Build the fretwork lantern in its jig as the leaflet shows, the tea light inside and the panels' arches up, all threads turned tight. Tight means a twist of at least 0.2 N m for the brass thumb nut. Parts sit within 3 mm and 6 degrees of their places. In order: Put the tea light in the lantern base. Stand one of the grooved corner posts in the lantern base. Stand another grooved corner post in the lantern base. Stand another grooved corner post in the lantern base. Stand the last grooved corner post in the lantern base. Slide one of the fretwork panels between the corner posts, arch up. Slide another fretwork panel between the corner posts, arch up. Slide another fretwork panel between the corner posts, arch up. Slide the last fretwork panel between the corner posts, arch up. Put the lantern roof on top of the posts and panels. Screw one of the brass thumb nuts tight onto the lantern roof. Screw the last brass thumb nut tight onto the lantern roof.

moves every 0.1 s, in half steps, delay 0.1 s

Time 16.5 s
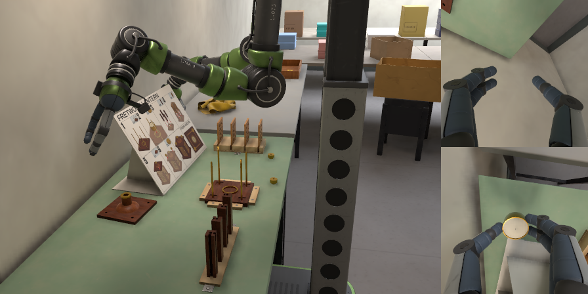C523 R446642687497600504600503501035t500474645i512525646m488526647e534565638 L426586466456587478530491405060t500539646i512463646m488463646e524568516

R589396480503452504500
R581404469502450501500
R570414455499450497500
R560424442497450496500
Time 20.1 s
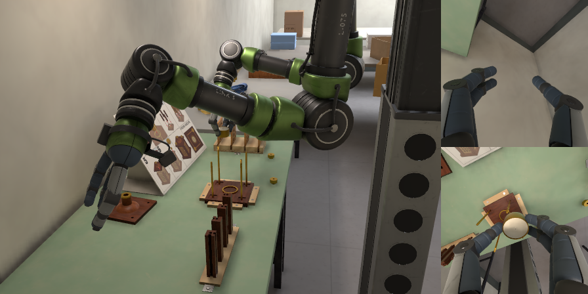C523 R498616564500600500556500583035t500474645i512525646m488526647e587567549 L447586392455587478530491405060t500539646i512463646m488463646e544568446

B482531500
B487522500
B492513500
hold
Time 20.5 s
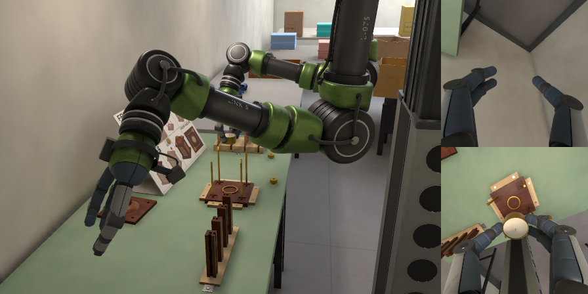C523 R502616550500600500556500583035t500474645i512525646m488526647e591567532 L451586378455587478530492405060t500539646i512463646m488463646e549568429

hold
hold
hold
hold
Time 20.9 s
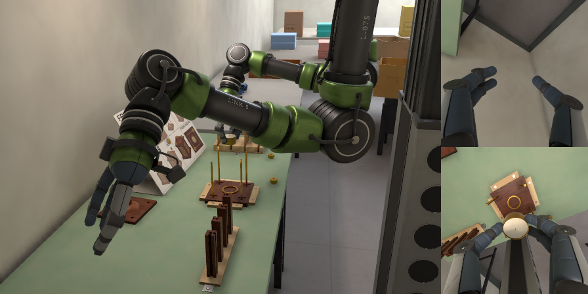C523 R502616551500600500556500583035t500474645i512525646m488526647e591567533 L451586380456587478530491405060t500539646i512463646m488463646e549568429

hold
R478494490512486508500
R450492488523470517500
R424490484532454526500
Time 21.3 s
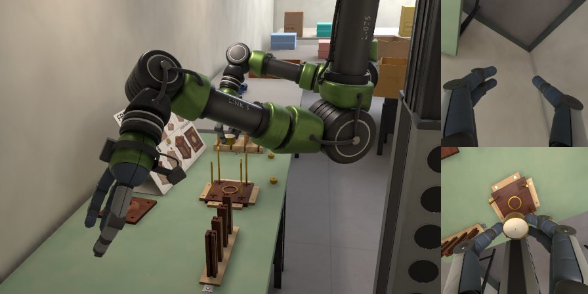C523 R500616550498600503553498585035t500474645i512525646m488526647e591567533 L451586379455587478530491405060t500539646i512463646m488463646e549568429

R409488482537444535500
R403486481537438539500
R401484480534436545500
R406486485531432543500
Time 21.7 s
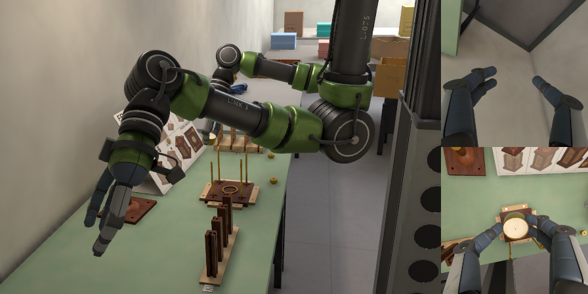C523 R485614548476595519526487596035t500474645i512525646m488526647e587568535 L451586379456587478530491405060t500539646i512463646m488463646e549568429

R410488489528430540500
R415488498525426532500
R422490506522422524500
R433490515523420513500
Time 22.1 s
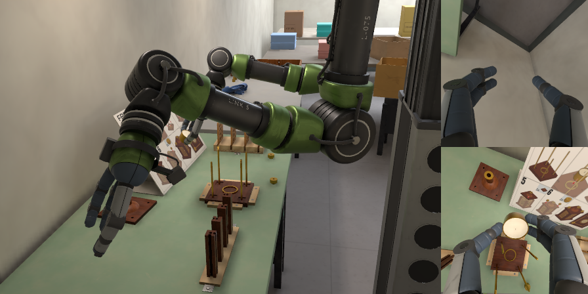C523 R469612546449584518491473596035t500474645i512525646m488526647e582568537 L451586379456587478530491405060t500539646i512463646m488463646e549568429

R445490523527420504500
R462490529533422496500
R477492535538424489500
R490494540545430484500
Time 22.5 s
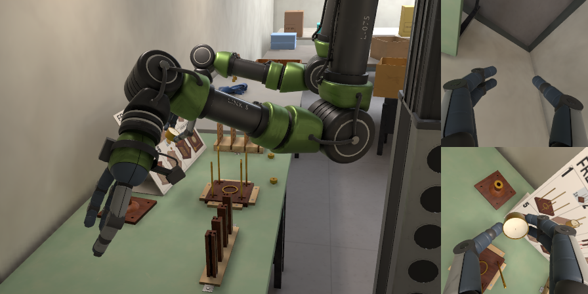C523 R460611550442581506451459577035t500474645i512525646m488526647e569568540 L451586379456587478530491405060t500539646i512463646m488463646e549568429

R500496542551434482500
R511498543556438484500
R519498544561440489500
R527500541560440495500
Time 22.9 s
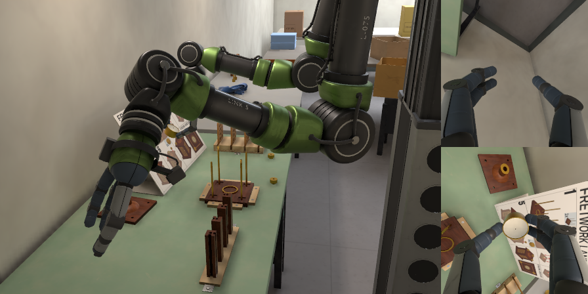C523 R460611557447584509424448540035t500474645i512525646m488526647e561566541 L451586379456587478530491405060t500539646i512463646m488463646e549568429

R535502538556436498500
R542504533551432500500
R549504527545428499500
R557506520537424497500
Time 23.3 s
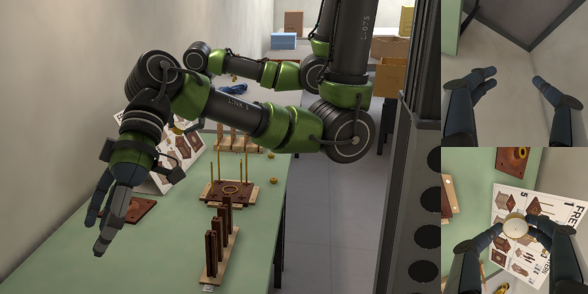C523 R466611563442580514418444487035t500474645i512525646m488526647e568568539 L451586379456587478530491405060t500539646i512463646m488463646e549568429

R566508511530420492500
R572510498523420484500
R576512489518422475500
R577512477514424465500
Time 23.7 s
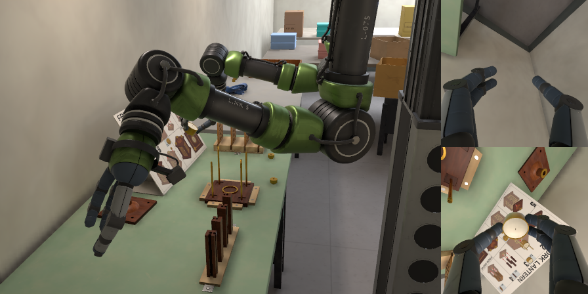C523 R475613564443582502429452449035t500474645i512525646m488526647e577568538 L451586379456587478530491405060t500539646i512463646m488463646e549568429

R579512468513428458500
R578512461514432451500
R578516455518436447500
R579522453523438447500
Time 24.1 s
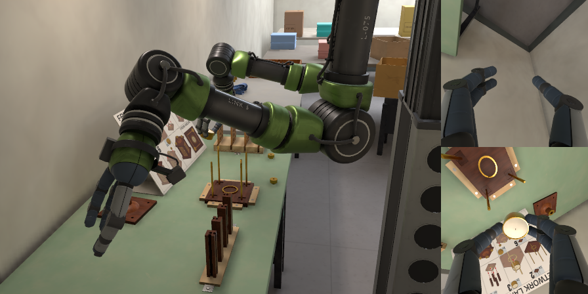C523 R488615558466594490447472420035t500474645i512525646m488526647e582568537 L451586379456587478530491405060t500539646i512463646m488463646e549568429

R577532454526440448500
R562552463523450460500
R546572473517464473500
R526586486509480485500
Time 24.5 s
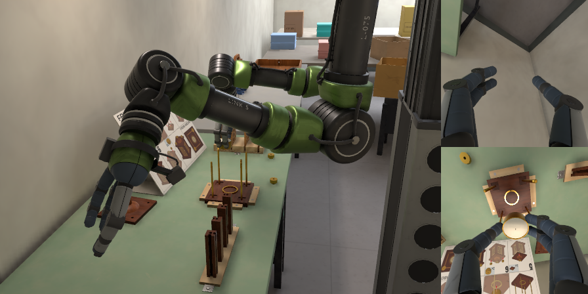C523 R501623551497600498473498404035t500474645i512525646m488526647e584568537 L451586379456587478530491405060t500539646i512463646m488463646e549568429

R514592493
R505594498
R503592499
R502584501
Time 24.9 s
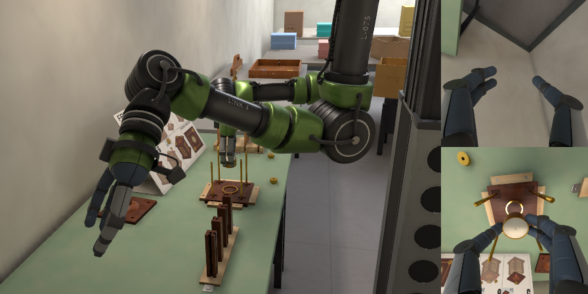C523 R502639550500600500477500403035t500474645i512525646m488526647e583568537 L451586379456587478530491405060t500539646i512463646m488463646e549568429

R502572501
R502548501
hold
R503508499
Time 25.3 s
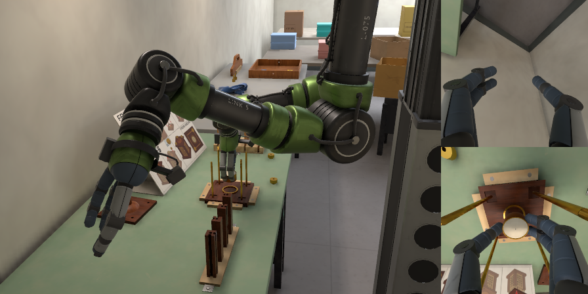C523 R502648550500600500477500403035t500474645i512525646m488526647e581568537 L451586379456587478530491405060t500539646i512463646m488463646e549568429

hold
hold
hold
Rt500507499
hold
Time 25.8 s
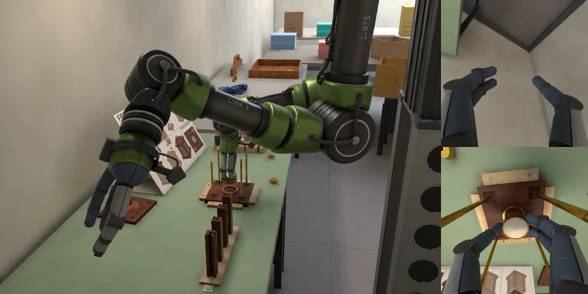C523 R502649550500600500477500403035t500474645i512525646m488526647e581568537 L451586379456587478530491405060t500539646i512463646m488463646e549568429

R501500503
hold
hold
hold
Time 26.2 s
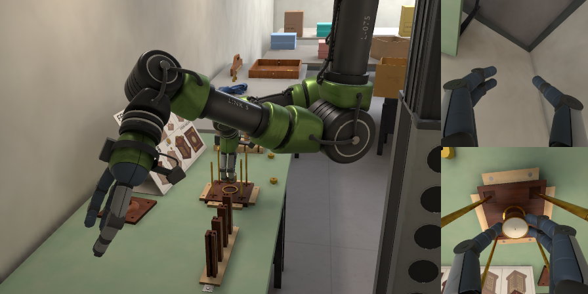C523 R502649550500600500477500403035t500473645i512525646m488526646e581568537 L451586379456587478530491405060t500539646i512463646m488463646e549568429

R500516504
R499530506498500499500
R499542506
R498542504
R502538501
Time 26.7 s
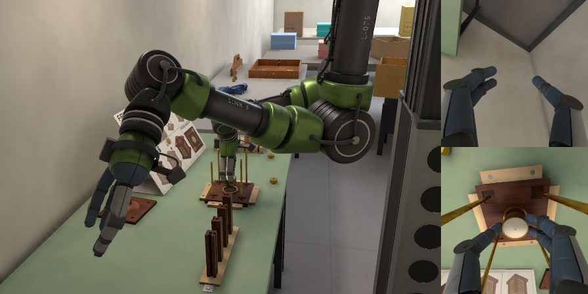C523 R502653551500600499477500403035t500473645i512525646m488526646e579568537 L451586379456587478530491405060t500539646i512463646m488463646e549568429

R502532501
R503520499500500500500
hold
hold
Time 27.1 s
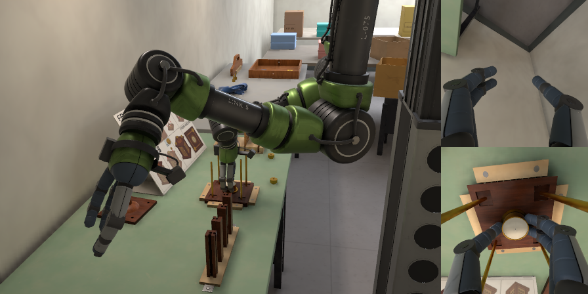C523 R502658551500600499477499403034t500474645i512525646m488525646e577568537 L451586379456587478530491405060t500539646i512463646m488463646e549568429

hold
R504508502
hold
Rt500505499i500497499m500496499
Rt500501500i500499500m500499500
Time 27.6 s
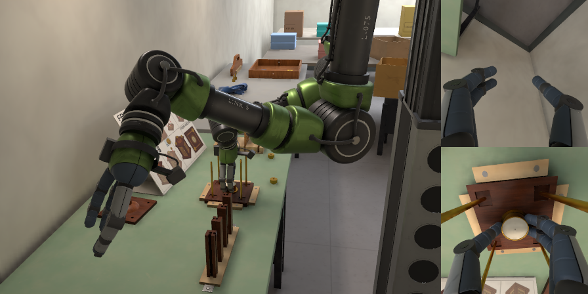C523 R502658551500600499477499403034t500473646i512525646m488525646e577568537 L451586379456587478530491405060t500539646i512463646m488463646e549568429

Rt500499500i500502500m500502500
Rt500497500i500503501m500503501
Rt500496500i500504501m500505501
Ri500504501
Ri500505501m500505501
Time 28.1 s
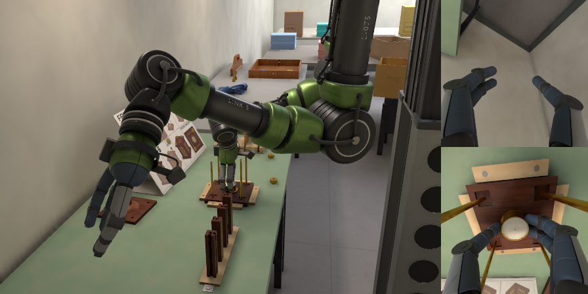C523 R502658551500600499477499403039t500469646i512526645m488526645e577568537 L451586379456587478530491405060t500539646i512463646m488463646e549568429

Ri500506501
R504500500i500507502m500501500
R503488499i500507502
R503478499m500499500
R501468498502500501500i500500501m500500501
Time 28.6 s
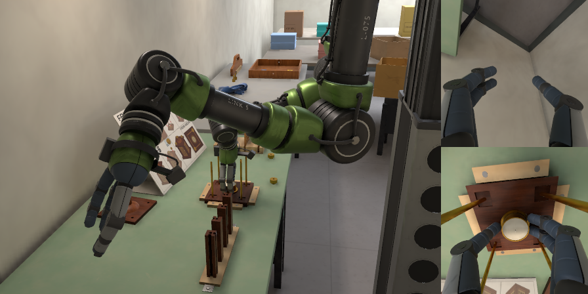C523 R502658551501600499477499403045t500468646i512531646m488530646e577568537 L451586379456587478530491405060t500539646i512463646m488463646e549568429

R503466499i500499500m500501500
R503466499502500501500m500501500
R503472499502500501500i500499500
R503482499
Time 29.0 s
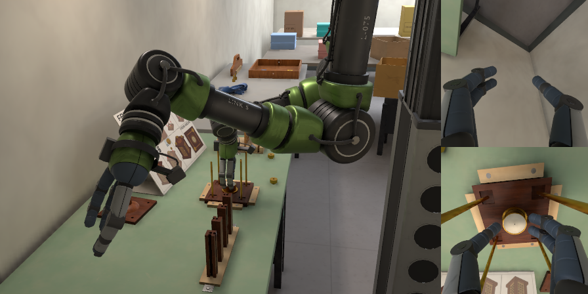C523 R502653551500600500477500403045t500468646i512532647m488531646e579568537 L451586379456587478530491405060t500539646i512463646m488463646e549568429

hold
R502496501
hold
hold
Rt500504500i500496500m500497500
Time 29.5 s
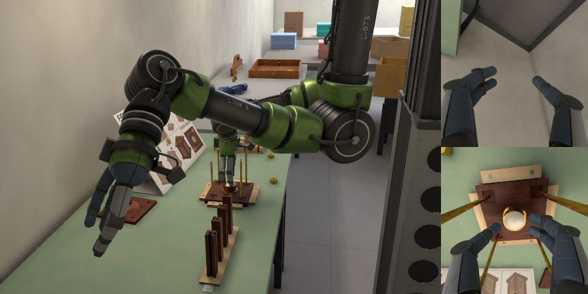C523 R502651551500600500477500403045t500468646i512531647m488531646e580568537 L451586379456587478530491405060t500539646i512463646m488463646e549568429

Rt500512500i500488500m500489500
Rt500512500i500488500m500488500
Rt500512500i500488500m500488500
Rt500506500i500494500m500495500
